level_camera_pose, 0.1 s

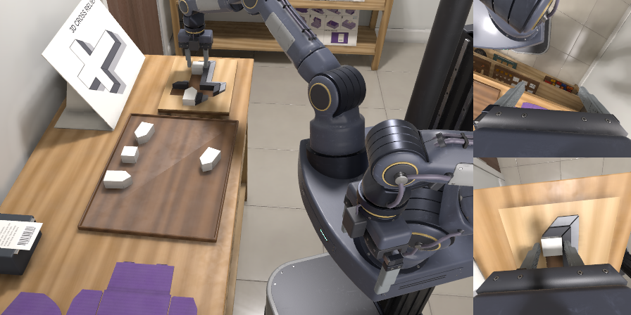R -147 884 1404, 0 100 0, 100 0 -10, 48. L 199 633 434, 0 100 0, 26 0 -97, 110. Base. Camera 930, -1 69 72, 100 1 0
R463721601500600500600500490048 L550658359500600500526500403110 B500500500

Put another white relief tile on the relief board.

R463720601500600500600500490053
